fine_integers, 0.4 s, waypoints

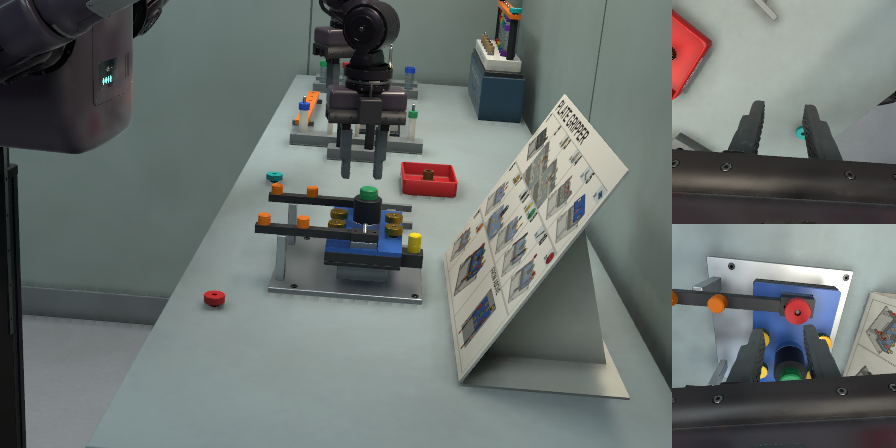R 511 11 136, 1 0 -100, 96 26 1, 36. L 441 306 182, 0 0 -100, -74 -68 0, 36. Base. Camera 653 -1411 525, -12 94 -32, 99 14 6
51056,1089,13628,19032,24908,17,3629,44082,30565,18161,28742,-12660,15,3611,0,0,0

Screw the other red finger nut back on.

45763,-7093,14610,12595,28760,-17,3629,44050,30384,18239,28763,-12672,6,3611,-1,-1,-2
